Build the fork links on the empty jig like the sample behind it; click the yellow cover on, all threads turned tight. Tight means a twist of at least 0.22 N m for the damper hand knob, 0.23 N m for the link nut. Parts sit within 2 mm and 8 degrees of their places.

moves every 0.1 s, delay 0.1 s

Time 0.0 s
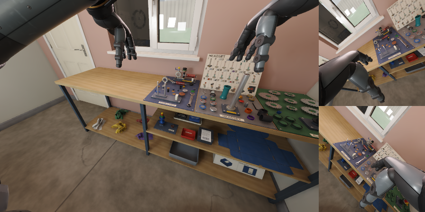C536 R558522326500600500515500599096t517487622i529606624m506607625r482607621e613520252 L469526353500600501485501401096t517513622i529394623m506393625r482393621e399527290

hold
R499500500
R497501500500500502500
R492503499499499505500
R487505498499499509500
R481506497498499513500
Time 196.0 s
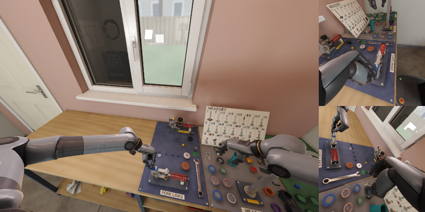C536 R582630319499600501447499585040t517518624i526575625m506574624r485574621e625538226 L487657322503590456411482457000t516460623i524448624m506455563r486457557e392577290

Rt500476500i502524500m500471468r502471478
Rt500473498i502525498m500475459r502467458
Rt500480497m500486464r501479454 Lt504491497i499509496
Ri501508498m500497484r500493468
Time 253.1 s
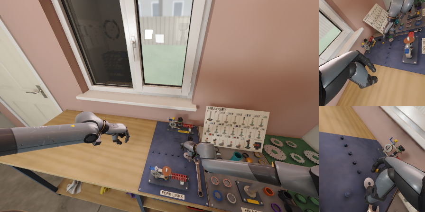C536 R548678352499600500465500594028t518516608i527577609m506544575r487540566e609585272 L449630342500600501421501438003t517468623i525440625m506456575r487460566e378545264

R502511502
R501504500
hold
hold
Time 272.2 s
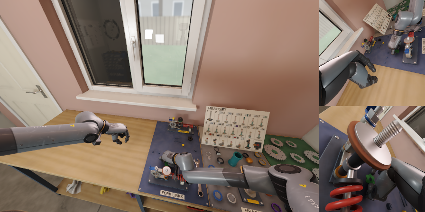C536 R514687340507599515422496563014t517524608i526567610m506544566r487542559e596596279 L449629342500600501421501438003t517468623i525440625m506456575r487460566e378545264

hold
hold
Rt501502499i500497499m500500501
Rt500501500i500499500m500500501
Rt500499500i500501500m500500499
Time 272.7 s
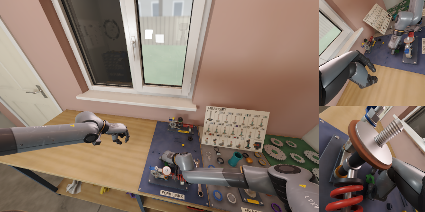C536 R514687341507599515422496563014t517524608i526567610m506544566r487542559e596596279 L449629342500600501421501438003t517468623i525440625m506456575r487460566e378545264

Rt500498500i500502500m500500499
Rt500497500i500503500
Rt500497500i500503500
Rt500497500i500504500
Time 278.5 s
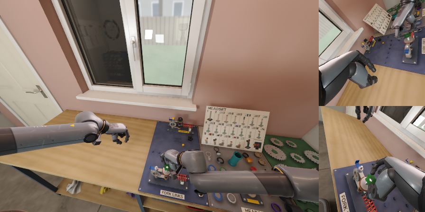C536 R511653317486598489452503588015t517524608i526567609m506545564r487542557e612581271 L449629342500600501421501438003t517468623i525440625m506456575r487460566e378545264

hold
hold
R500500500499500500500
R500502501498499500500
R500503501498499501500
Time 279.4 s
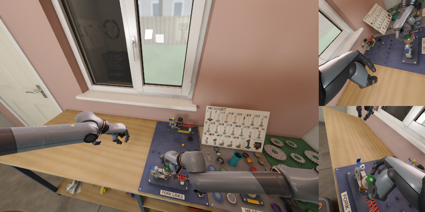C536 R511655317485598486451505587015t517524608i526567609m506545564r487542557e611581271 L449629342500600501421501438003t517468623i525440625m506456575r487460566e378545264

R500501500
hold
hold
R500505500
R500509500
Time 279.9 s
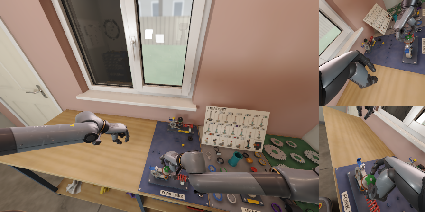C536 R511656317485598486451505587015t517524608i526567609m506545564r487542557e611582271 L449629342500600501421501438003t517468623i525440625m506456575r487460566e378545264

R500510500
R500508500500500499500
R500505500
R500502500500500500500
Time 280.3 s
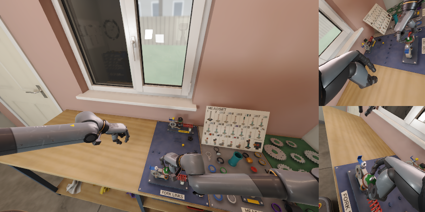C536 R511659317486598486451505587015t517524608i526567609m506545564r487542557e610584271 L449629342500600501421501438003t517468623i525440625m506456575r487460566e378545264

hold
hold
Rt501504499i500496499
Rt499500500i500499500
Rt500499500i500501500
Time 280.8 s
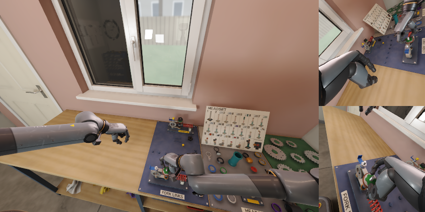C536 R511660317485598486451505587015t517524608i526567609m506545564r487542557e610585271 L449629342500600501421501438003t517468623i525440625m506456575r487460566e378545264

Rt500498500i500502500
Rt500497500i500503500
Rt500496500i500504500
Rt500496500i500504500
Rt500498500i500504500
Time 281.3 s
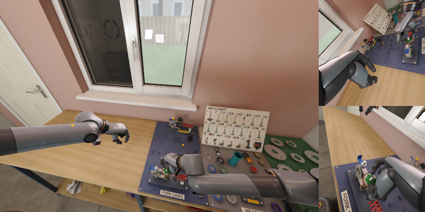C536 R511660317485598486451505587020t516521608i526570609m506545564r487542557e610585271 L449629342500600501421501438003t517468623i525440625m506456575r487460566e378545264

R501495501
R502486503
R507481510501500499500t500497500i500504500m500499504r500499504
R515482520502500497500t501498500m500500506r500499505e504477505
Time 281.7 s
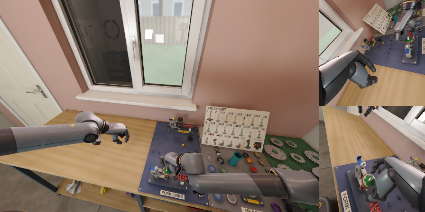C536 R511657318485598486451505587023t516519608i526573609m506545564r487542557e611583271 L449629342500600501421501438003t517468623i525440625m506456575r487460566e378545264

R523489530504500496500m500500506r500500506e503477505
R528498539505501494500m500500506r500499506e501486504
R532505543506501493500m500500505r500499505e499492504
R532509543507501492500m500499504
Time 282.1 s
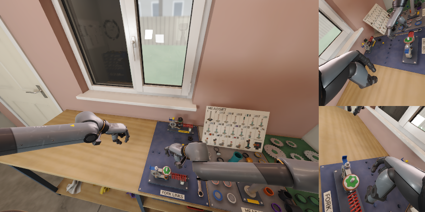C536 R522653332493599493452503588026t517517608i527576609m506544571r487541564e612574273 L449629342500600501421501438003t517468623i525440625m506456575r487460566e378545264

R531512541508501491500
R531515541508501491500
R531517541508500491500m500500501
R530518540509500490500e490509508
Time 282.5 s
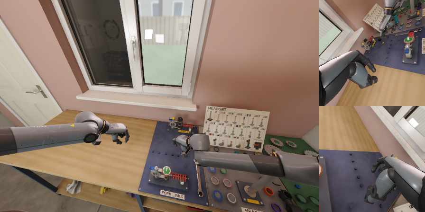C536 R534658349504600502453500589026t517517608i527576609m506544574r487540566e610575275 L449629342500600501421501438003t517468623i525440625m506456575r487460566e378545264

R530519540509501490500
R529519540508501491500
R529521539507501492500
R529521539507501493500
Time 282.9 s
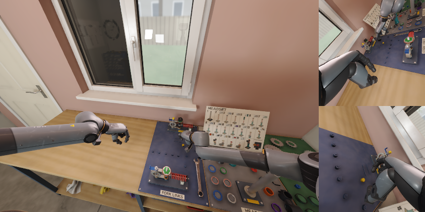C536 R549667369519597515454496589026t517517608i527576609m506544575r487540566e603582280 L449629342500600501421501438003t517468623i525440625m506456575r487460566e378545264

R528522537505501495500
R525522534504500497500
R520520527503500498500
R513517518
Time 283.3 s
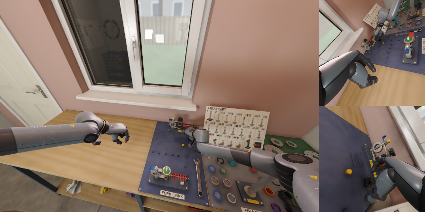C536 R560675383525595520454493589026t517517608i527576609m506544575r487540566e596588283 L449629342500600501421501438003t517468623i525440625m506456575r487460566e378545264

R507511510
hold
hold
hold
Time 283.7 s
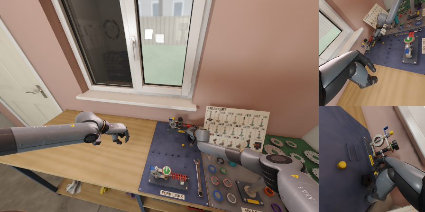C536 R564680388526594521454493589026t517517608i527576609m506544575r487540566e591592284 L449629342500600501421501438003t517468623i525440625m506456575r487460566e378545264

R500500500
R500503500
R500506499
R500509499500499500500
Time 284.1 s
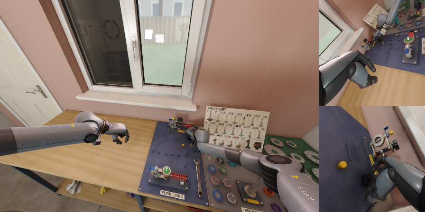C536 R564681388526594522454492589026t517517608i527576609m506544575r487540566e590593284 L449629342500600501421501438003t517468623i525440625m506456575r487460566e378545264

R500509499
R501508500
R500506500
R500504500
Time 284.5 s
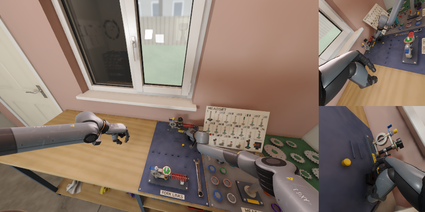C536 R564684388526594522453492588026t517517608i527576609m506544575r487540566e588595284 L449629342500600501421501438003t517468623i525440625m506456575r487460566e378545264

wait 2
Rt500503499i500497500
Rt500505499i500495500
Rt500505500
Ri500495500
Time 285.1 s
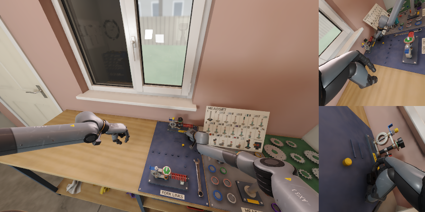C536 R564685388526594522453492588021t517520607i526573609m506544575r487540566e588596284 L449629342500600501421501438003t517468623i525440625m506456575r487460566e378545264

Ri500495500
Rt500499499i500498499m500500499
Rt501502499i500497499m500500497r500500498
Rt501506498i500495497r500500497
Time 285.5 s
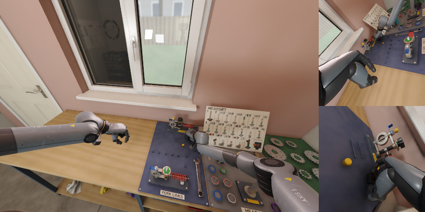C536 R564685388526594522453492588020t517520608i526570609m506544575r487540566e588596284 L449629342500600501421501438003t517468623i525440625m506456575r487460566e378545264

Rm500500497
Rt500508498i499492498m500500497r500500497
Rm500500497r500500497
Rm500500497
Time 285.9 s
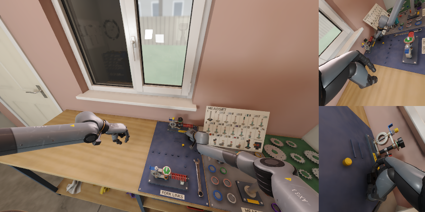C536 R564685388526594522453492588018t517522607i526569608m506544571r487540563e588596284 L449629342500600501421501438003t517468623i525440625m506456575r487460566e378545264

Rm500500497r500500497
R500499499t502507498m500500497
R498493498
R496487494m500500497r500501498e513487500
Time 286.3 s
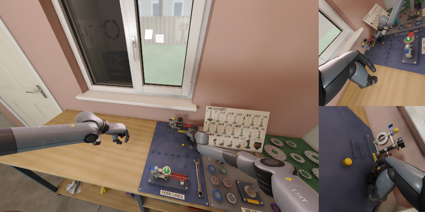C536 R564685388526594522453492588017t516523607i526569609m506544567r487540560e588596284 L449629342500600501421501438003t517468623i525440625m506456575r487460566e378545264

R490482486500501500500e520485496
R483479477
R477477469500501500500m500501498r500501499
R474477465500502500500
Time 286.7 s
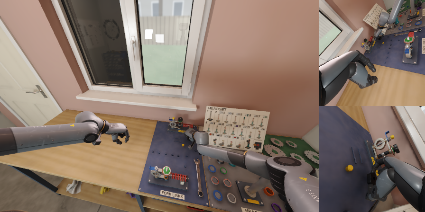C536 R560678382526594522454492589017t517523607i526569609m506544565r487541558e596591282 L449629342500600501421501438003t517468623i525440625m506456575r487460566e378545264

R472477464500502500500
R472478464499502500500e513490493
R473479463499503500500e510490495
R473479463499503500500e508493496
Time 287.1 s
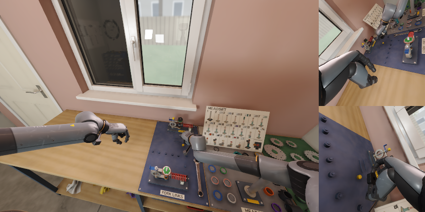C536 R548668367527594521457492590018t517523607i526569609m506545563r487542557e604587277 L449629342500600501421501438003t517468623i525440625m506456575r487460566e378545264

R472480462499503500500e505497497
R471480462500503500500e502498499
R471481462500503500500
R471482463
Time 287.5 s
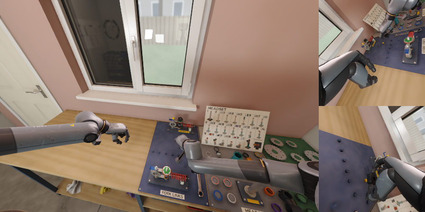C536 R536659351528594520461492592018t517523607i526569609m506545563r487542557e606585275 L449629342500600501421501438003t517468623i525440625m506456575r487460566e378545264

R471484462499502500500r500501499
R471485462499503500500e490507506
R471486461e487508508
R471487462500502499500e484511509
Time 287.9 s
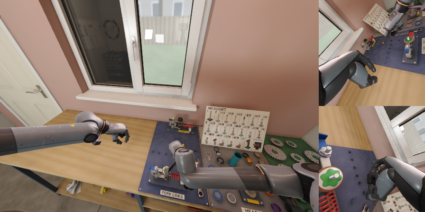C536 R524652334528594518464493593018t517523607i526569609m506545563r486543557e604588276 L449629342500600501421501438003t517468623i525440625m506456575r487460566e378545264

R475493467e484514507
R479499473e485514505
R486506481499500500500e489511503
R492509489
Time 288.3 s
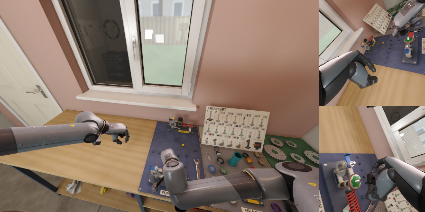C536 R513649320529594518466493594018t517523607i526569609m506545563r486543556e598593279 L449629342500600501421501438003t517468623i525440625m506456575r487460566e378545264

R498507496
hold
hold
hold
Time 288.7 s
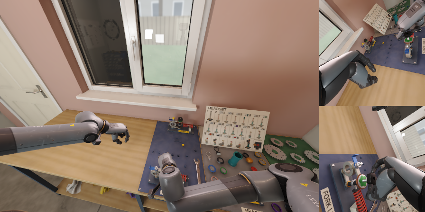C536 R511651317529594517466493594018t517523607i526569609m506545563r486543556e596595279 L449629342500600501421501438003t517468623i525440625m506456575r487460566e378545264

R500501500
R500502500
R500504500500500501500
R500504500
R500504500
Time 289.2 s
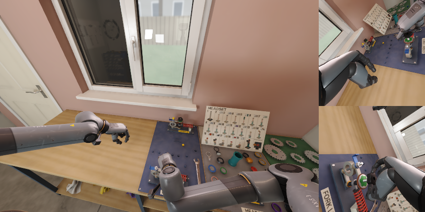C536 R511652317529594517466493594018t517523607i526569609m506545563r486543556e596595279 L449629342500600501421501438003t517468623i525440625m506456575r487460566e378545264

R500504500
R500505500
R500505500
R500505500
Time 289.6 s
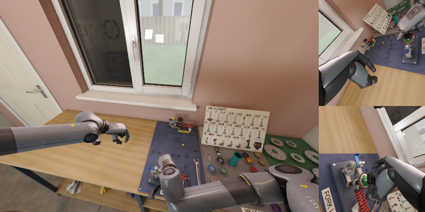C536 R511654317528594517466493594018t517523607i526569609m506545563r486543556e596596278 L449629342500600501421501438003t517468623i525440625m506456575r487460566e378545264

R500504500
R500503500
R500502500
R500501500
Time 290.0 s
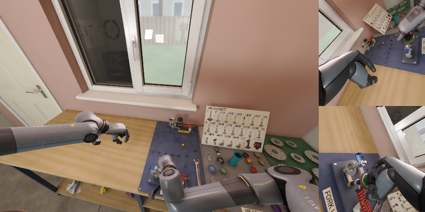C536 R511656317528594517466493594018t517523607i526569609m506545563r486543556e595597278 L449629342500600501421501438003t517468623i525440625m506456575r487460566e378545264

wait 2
Rt501503499i499496498
Rt501500500i500499500
Rt500499500i500501500
Rt500498500i500502500
Rt500497500i500502500
Rt500497500i500503500
Rt500495500i500504500m500499504r500499504
Rt500497500m500500506r500499505
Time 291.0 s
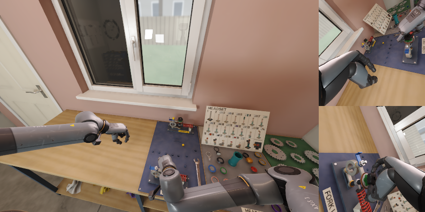C536 R511656317528594517466493594023t516519608i526573609m506545563r486543556e595597278 L449629342500600501421501438003t517468623i525440625m506456575r487460566e378545264

Rt501499500m500500506r500499505
Rt501500500m500500506r500499505
R501500500498507504500t501501500i500498500m500499506r500498506
R502500500494521513500t501504500i500496499m500499503r500499503e500511491
